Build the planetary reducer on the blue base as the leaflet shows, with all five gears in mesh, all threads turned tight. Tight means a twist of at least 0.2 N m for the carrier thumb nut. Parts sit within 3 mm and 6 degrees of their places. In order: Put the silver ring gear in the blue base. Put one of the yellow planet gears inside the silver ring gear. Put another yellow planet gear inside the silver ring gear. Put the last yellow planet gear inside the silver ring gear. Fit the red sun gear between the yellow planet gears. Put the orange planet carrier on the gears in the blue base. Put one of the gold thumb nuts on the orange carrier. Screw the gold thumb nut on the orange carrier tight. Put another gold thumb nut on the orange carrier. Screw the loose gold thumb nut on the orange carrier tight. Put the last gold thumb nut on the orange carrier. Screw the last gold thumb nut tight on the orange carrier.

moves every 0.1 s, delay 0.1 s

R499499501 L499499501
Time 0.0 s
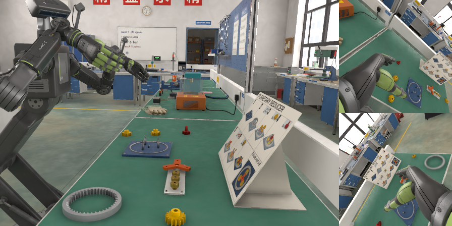C511 R456502508582539543532531411096t515488623i521606624m504606625r487607622l472604602e377531469 L462524633533544417420467450096t515512623i521394624m504394625r487393622l472396602e397550705

hold
Ri501500500r500489501l500498501
Ri502500500m501500500r500458494l502476507
Rm502500500r502436467l506446496
Rm502500500r503449447l507439468
Ri501500500r502476456l504462454
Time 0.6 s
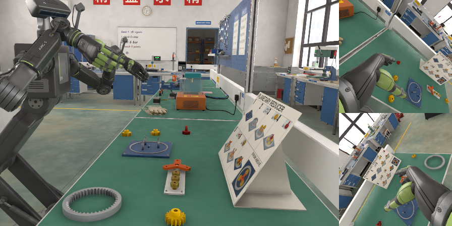C511 R456502508582539543532531411096t515488623i523605624m505606625r488563614l474578609e377531469 L462524633533544417420467450096t515512623i521394624m504394625r487393622l472396602e397550705

Rl502488463
Rl500500483
Rt500501500i500499500m500499500r500501495l501500494
R498502498499500500500t500512501i500485501m500488500
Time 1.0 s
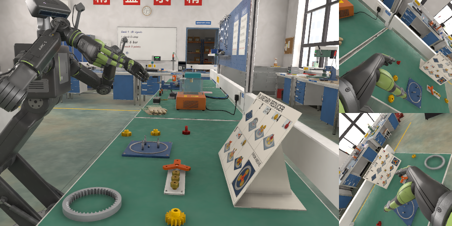C511 R456502508582539543532531411096t515488623i524605624m506606625r490539570l478539561e377531469 L462524633533544417420467450096t515512623i521394624m504394625r487393622l472396602e397550705

R497507494498500501500i500485501
R496515486496500502500t500514501i500487500m500488500
R495524478493500504500t500512500i500489500m500488500
R494531473492500505500t500513500i500488500m500488500
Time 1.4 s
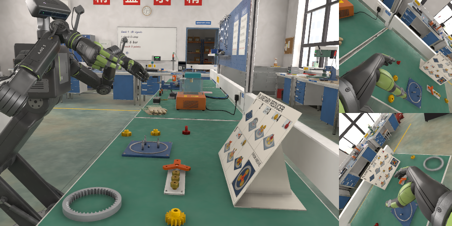C511 R455506505581542542532528410077t515500624i524590625m506594625r490540566l479539559e377537471 L462524634533544417420467450096t515512623i521394624m504394625r487393622l472396602e397550705

R494534471491500506500t500513500i500488500m500488500
R493535470490501507500t500512500i500488500m500488500e475526514
R493535470490501508500t500510500i500493500m500488500
R494535470489500509500t500509500i500495500m500493500
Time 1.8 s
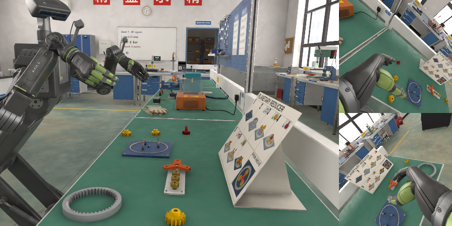C511 R453521492576554536530519407047t515516624i524576625m506579625r490540566l479539559e368552478 L462524633533544417420467450096t515512623i521394624m504394625r487393622l472396602e397550705

R494534470489500510500t500502500i500497500m500495500
R494534470489500511500t500503500m500497500
R495535470489500512500t500503499i500497499m500497499e480500503
R495535471490499513500t501512498i499494499m500494498r500500497l500501498e482495500
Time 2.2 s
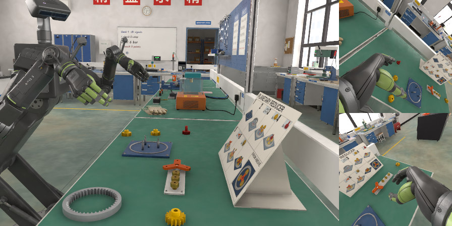C511 R450540476566571525529507404032t515523624i524570625m506570625r490540566l479539559e356557482 L462523633533544417420467450096t515512623i521394624m504394625r487393622l472396602e397550705

R495535471490499514500t500503500i500498500m500498500r500500499l500501500
R495535470489499515500t500508498i500496499m500496499r500500498l500500499
R495535470489498516500t499495501i501503501m500503501r500500501l500500501
R496534471490497517500
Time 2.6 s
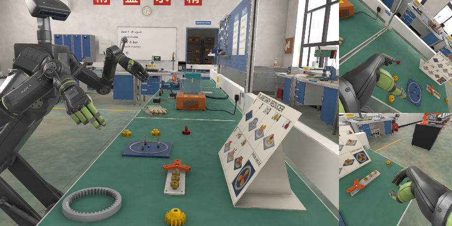C511 R448556462548587514531498405020t515531623i523565624m506566624r490540565l479539558e351554481 L462523633533544417420467450096t515512623i521394624m504394625r487393622l472396602e397550705

R496534472491497517500e499484489
R496532473492497517500r500500501
R497529475492497517500
R498524478493497515500
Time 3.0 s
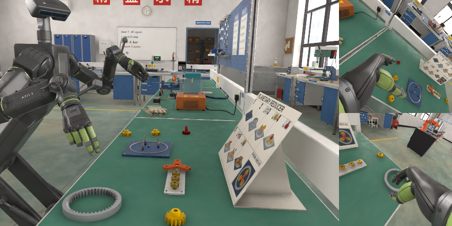C511 R446572449523597503537494407029t515525624i524569626m506569625r490540566l478540559e352547476 L462523633533544417420467450096t515512623i521394624m504394625r487393622l472396602e397550705

R498521482495497513500
R498516486496497510500
R498511489497497508500
R498507493498498505500
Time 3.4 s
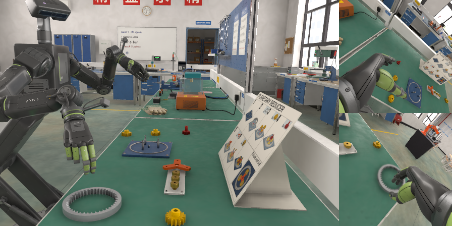C511 R445580442507600497542494409029t515525624i524569626m506569625r490540566l478540559e355544474 L462523633533544417420467450096t515512623i521394624m504394625r487393622l472396602e397550705

R499503497499500502500
R499501500
R499500501500500500500
R500500501
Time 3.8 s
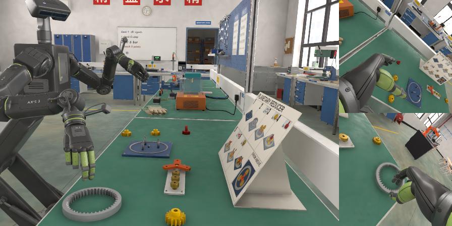C511 R444583440502600495543495410029t515525624i524569626m506569625r490540566l478540559e356542473 L462523633533544417420467450096t515512623i521394624m504394625r487393622l472396602e397550705

hold
hold
R499499501
hold
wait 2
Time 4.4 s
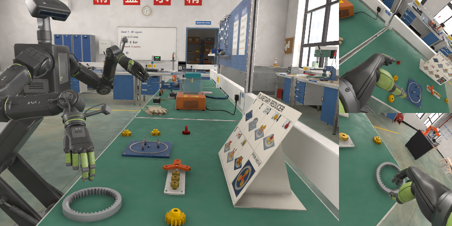C511 R444584440502600495544495410029t515525624i524569626m506569625r490540566l478540559e356542473 L462523633533544417420467450096t515512623i521394624m504394625r487393622l472396602e397550705

hold
hold
R499497501
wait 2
R499500501
R500503501
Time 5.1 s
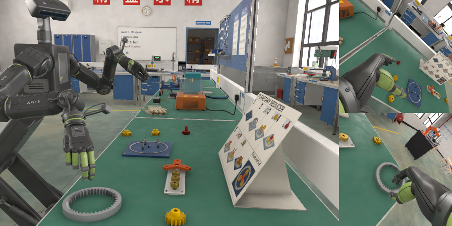C511 R444583440502600495544495410029t515525624i524569626m506569625r490540566l478540559e356543473 L462523633533544417420467450096t515512623i521394624m504394625r487393622l472396602e397550705

R500507501
R501512501500500501500e502499500
R501517501e503500500
R501518501e502502501
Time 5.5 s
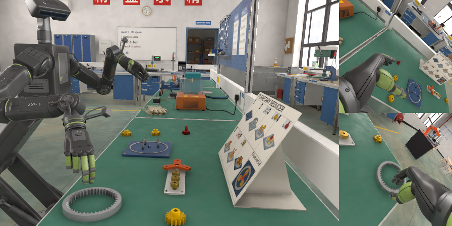C511 R444587440501600495544496410029t515525624i524569626m506569625r490540566l478540559e356543473 L462523633533544417420467450096t515512623i521394624m504394625r487393622l472396602e397550705

R500517501
R500511500
R499507500
hold
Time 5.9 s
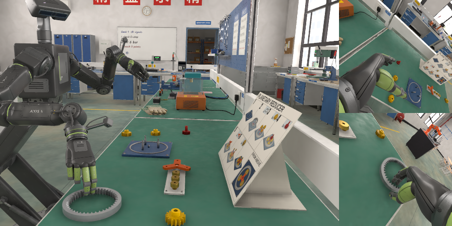C511 R445594440500600495544496410029t515525624i524569626m506569625r490540566l478540559e357544474 L462524633533544417420467450096t515512623i521394624m504394625r487393622l472396602e397550705

R499500501
hold
Rt500505500i500494500m500495500
hold
Rt500505500i500493500m500495500
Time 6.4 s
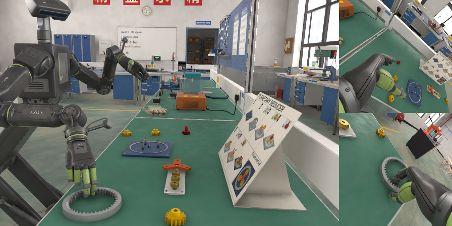C511 R445595440501600495544496410027t515526624i524568626m506569625r490540566l478540559e357544474 L462524633533544417420467450096t515512623i521394624m504394625r487393622l472396602e397550705

Rt500504500i500493500m500495500
Rt500504500i500494500m500495500
Rt500504500i500499499m500495500
Rt500499500m500495500
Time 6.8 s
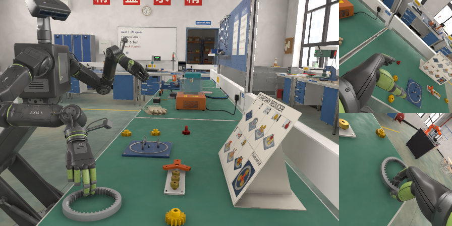C511 R445595440501600495544496410014t515532624i524560626m506562625r490540566l478540559e357544474 L462524633533544417420467450096t515512623i521394624m504394625r487393622l472396602e397550705

Rt501504499i499495499m500498499
Rt501513496i498490498m500495497r500500498l501500499
Rt502518494i498489497m500494496r500500497l501500497
hold
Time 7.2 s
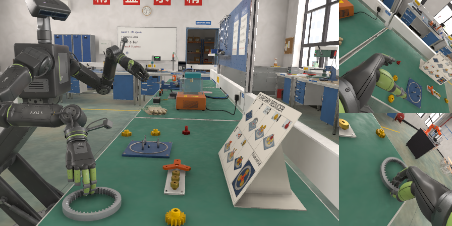C511 R445595440501600495544496410012t515532624i524558626m506560625r490540566l479539559e357544474 L462523633533544417420467450096t515512623i521394624m504394625r487393622l472396602e397550705

Rr500500497
Rr500500497l500500498
Rl500500498
Rt502516495r500500497l500501498
R500496501
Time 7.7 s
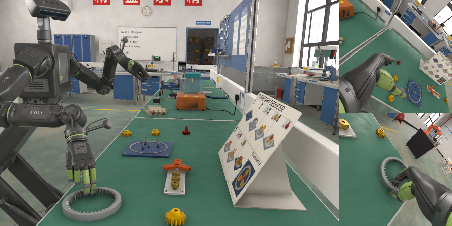C511 R445595440501600495544496410010t515533624i524558626m506559624r490540561l479540555e357544474 L462524633533544417420467450096t515512623i521394624m504394625r487393622l472396602e397550705

R500492501r500501497l500501498
R500486504
R501480510499498500500
R504477520499495500500i498490497m499494498r500501498l500501498
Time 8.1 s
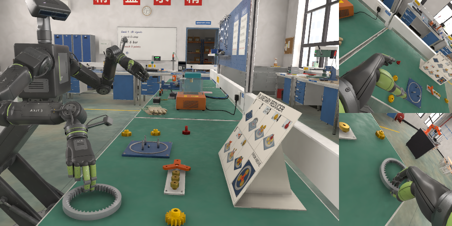C511 R445592441501600495544496410010t515534624i524558626m507559624r490541558l478541553e357544474 L462523633533544417420467450096t515512623i521394624m504394625r487393622l472396602e397550705

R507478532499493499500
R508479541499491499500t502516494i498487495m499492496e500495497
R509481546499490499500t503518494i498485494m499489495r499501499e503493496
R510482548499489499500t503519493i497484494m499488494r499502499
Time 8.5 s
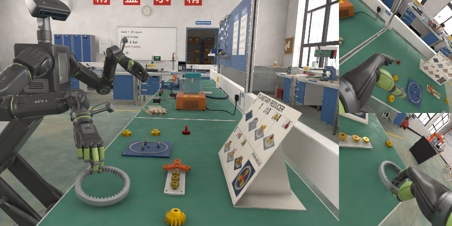C511 R448582458502600494555494417010t514535624i524559626m506561626r490542556l478542551e357541472 L462524633533544417420467450096t515512623i521394624m504394625r487393622l472396602e397550705

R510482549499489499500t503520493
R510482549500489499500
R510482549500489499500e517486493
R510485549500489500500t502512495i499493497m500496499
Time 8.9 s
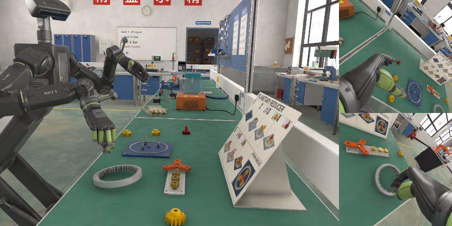C511 R452576476504600494567493426000t515544621i522551624m505552621r490543556l478542551e361540471 L462524633533544417420467450096t515512623i521394624m504394625r487393622l472396602e397550705

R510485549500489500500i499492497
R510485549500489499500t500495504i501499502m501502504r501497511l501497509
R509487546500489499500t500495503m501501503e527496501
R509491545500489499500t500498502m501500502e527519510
